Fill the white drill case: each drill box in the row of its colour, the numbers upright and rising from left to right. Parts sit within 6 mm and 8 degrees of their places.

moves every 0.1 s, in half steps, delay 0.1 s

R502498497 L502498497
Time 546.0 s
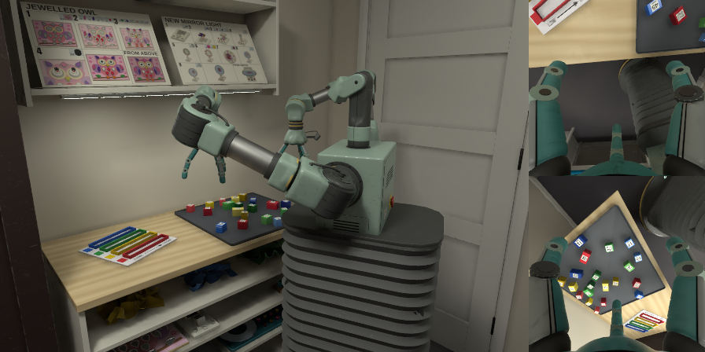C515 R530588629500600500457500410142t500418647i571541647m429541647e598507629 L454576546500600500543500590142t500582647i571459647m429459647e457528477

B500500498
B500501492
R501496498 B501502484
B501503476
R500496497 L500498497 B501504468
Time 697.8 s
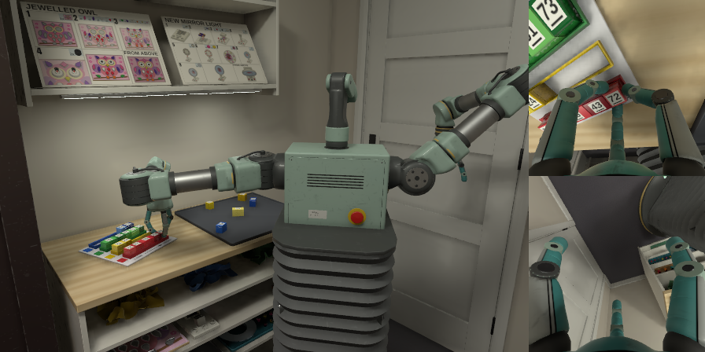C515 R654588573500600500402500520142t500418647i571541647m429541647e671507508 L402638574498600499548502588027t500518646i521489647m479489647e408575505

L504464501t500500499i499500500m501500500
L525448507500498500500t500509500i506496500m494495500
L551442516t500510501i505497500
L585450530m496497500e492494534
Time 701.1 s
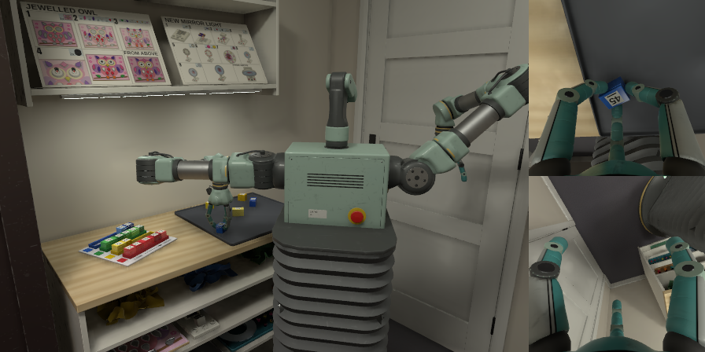C515 R654588573500600500402500520142t500418647i571541647m429541647e671507508 L456639594500600500540500592028t500521646i520489646m480489646e407571544

Li488506495
hold
Lm511505495
hold
hold
L500498497
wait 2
L500478497
L497454498500498500500
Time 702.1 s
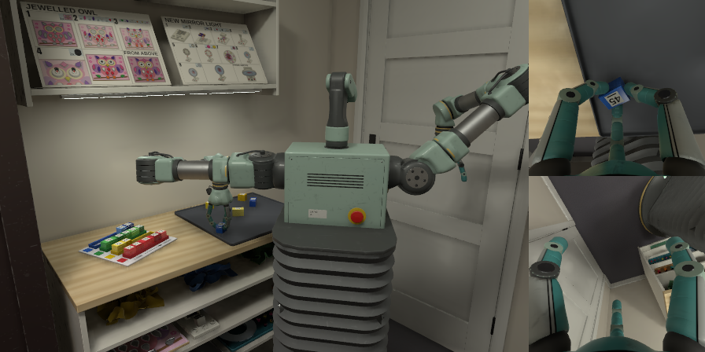C515 R654588573500600500402500520142t500418647i571541647m429541647e671507508 L456639593500600500540500592027t500521646i519489646m480489646e407571544

L485426496500486500500
L463414492500468500500
L422424483500430500500e494520435
L380444476500394500500
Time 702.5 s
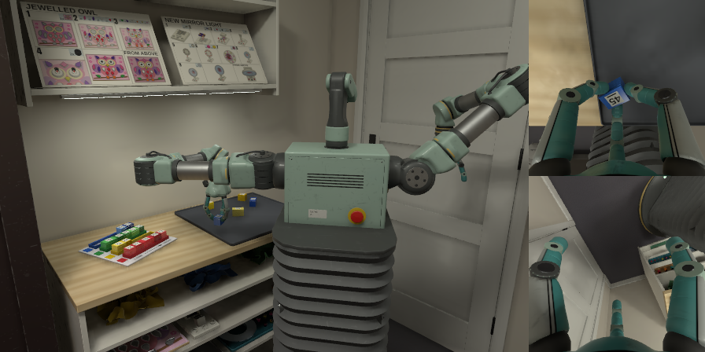C515 R654588573500600500402500520142t500418647i571541647m429541647e671507508 L453629593500600500531500595027t500521646i519489646m480489646e406571541

L347466469500366500500
L331480467500354500500
L326488465499348502500e504524415
L326492465497346500500e506522436
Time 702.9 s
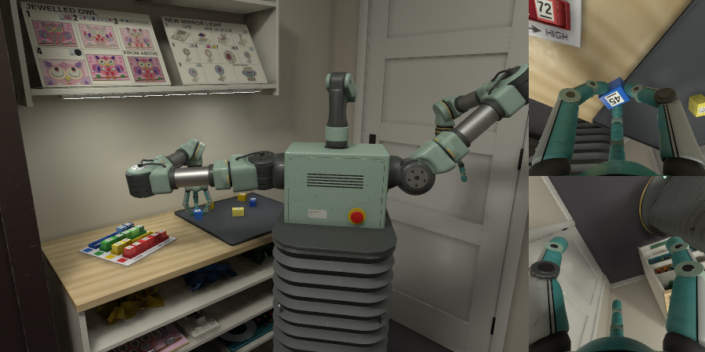C515 R654588573500600500402500520142t500418647i571541647m429541647e671507508 L427623589501600500455500589027t500521646i519489646m480489646e406576522

L326496465499346502500e506522452
L326498465499346502500e504506468
L324500464499346502500e502494481
L323502465498346503500e500486497
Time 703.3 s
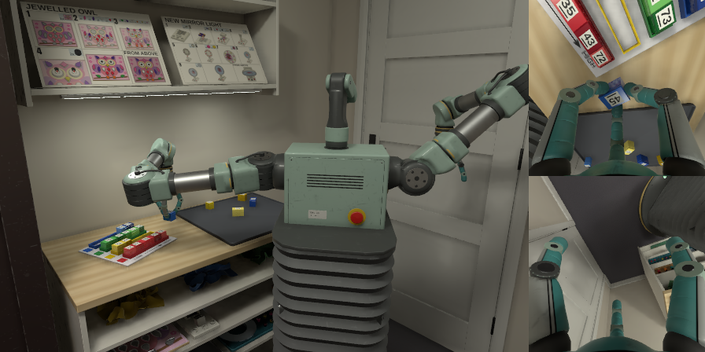C515 R654588573500600500402500520142t500418647i571541647m429541647e671507508 L400623584501600500404501528027t500521646i519489646m480489646e407578516

L321506464498346503500e497486513
L326510465498348503500e495480529
L339512467499358504500e493488545
L358514472499374504500e493480552
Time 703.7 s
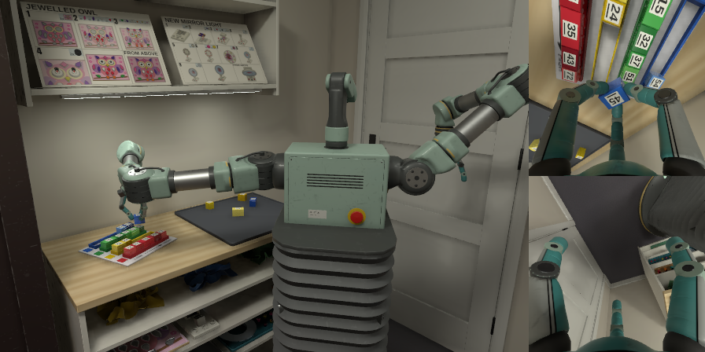C515 R654588573500600500402500520142t500418647i571541647m429541647e671507508 L373625579502600499414501450027t500521646i519489646m480489646e406576519

L387516477499400504500
L415516483499426504500
L446512489499452504500
L469508494499472504500
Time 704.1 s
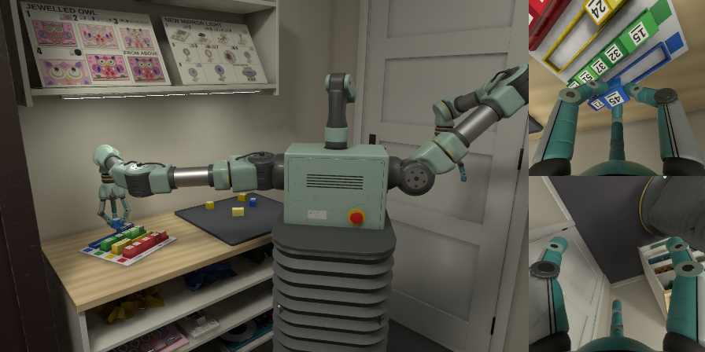C515 R654588573500600500402500520142t500418647i571541647m429541647e671508508 L359627576501600499443500418027t500521646i519489646m480489646e406574525

L485504496i488505495m512504496
L494502498
hold
hold
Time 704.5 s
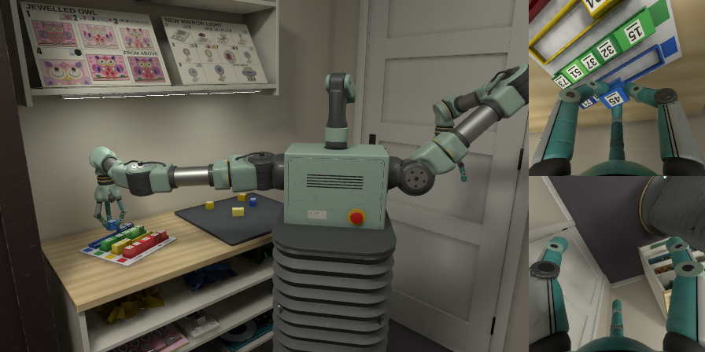C515 R654588573500600500402500520142t500418647i571541647m429541647e671508508 L356629576500600499451499413027t500520646i519489646m480489646e406574527

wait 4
L504496498
hold
hold
hold
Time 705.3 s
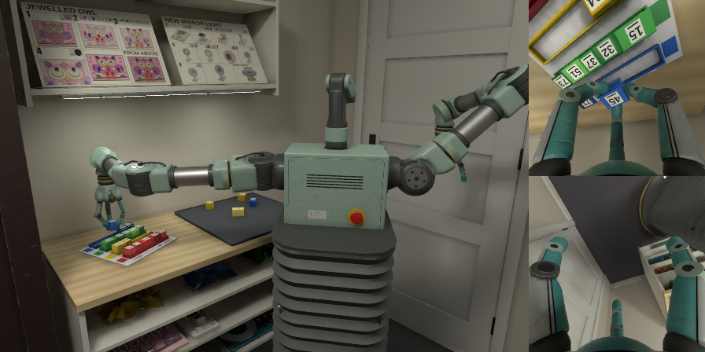C515 R654588573500600500402500520142t500418647i571541647m429541647e671508508 L356629576500600499450499413027t500520646i519489646m480489647e406574527

L502506497503498500500
L504516498506498499500
L506528499
L504532501503498500500
L504532501
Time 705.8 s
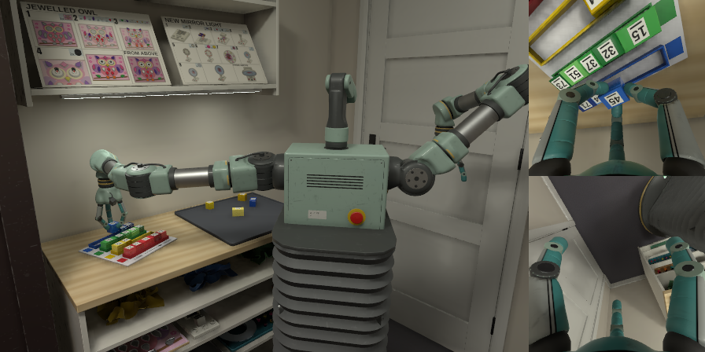C515 R654588573500600500402500520142t500418647i571541647m429541647e671508508 L356633576500600501451501413027t500520646i519489646m480489647e406576526

L503530502
L503524502
L503518500
hold
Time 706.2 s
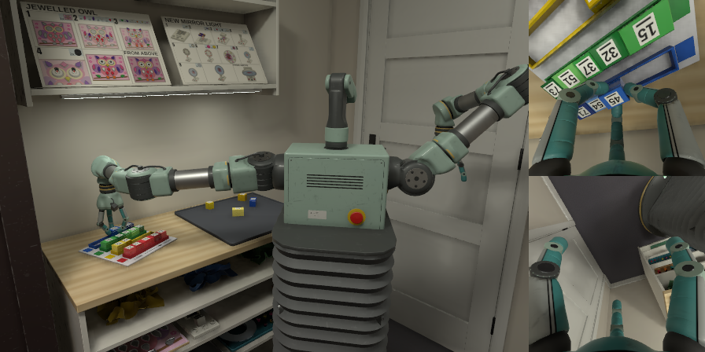C515 R654588573500600500402500520142t500418647i571541647m429541647e671508508 L357637577500600501452501412027t500520646i519489646m480489647e406578526

L502504497i488505495m513505494
hold
hold
Lt500496499i491503497m509503497
hold
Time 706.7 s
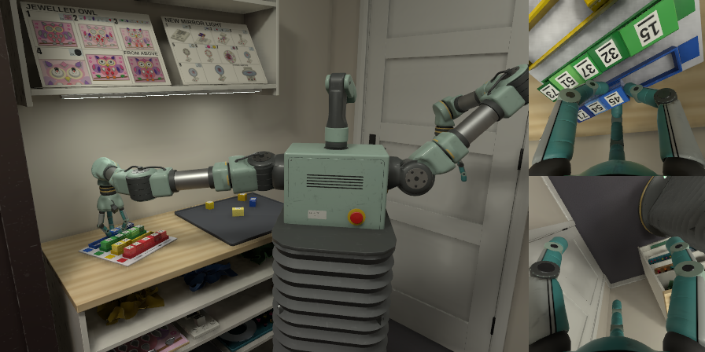C515 R654588573500600500402500520142t500418647i571541647m429541647e671508508 L357638577500600501452501412027t500520646i519489646m480489646e406578526

Lt500495498i490504496m510504496
Lt500494497i489504495m512505495
L501498498t500495498i491504496m509504496
Lt500499500i497501499m503501499
L501496498t500501500i501500500m499500500
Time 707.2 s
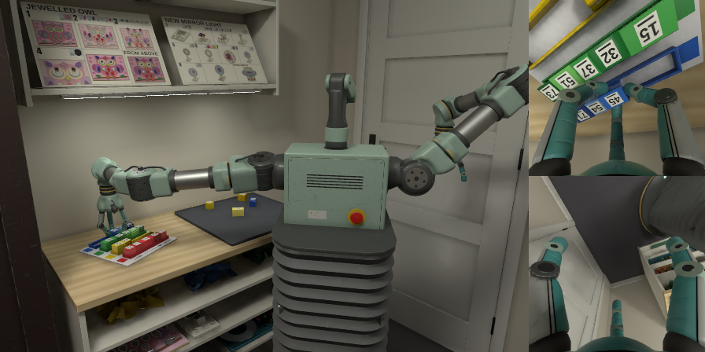C515 R654588573500600500402500520142t500418647i571541647m429541647e671508508 L357638577500600501452501412029t500521646i520488647m479488647e406578526

L501494498t500502500i502499500m498499500
L501490498t500504500i503498500m497498500
L501474498t500505500i504498500m497498500
L506456502500504500500t500505500i503498500m497498500
L531446521502518501500t500506500i504498500m496498500e498486496
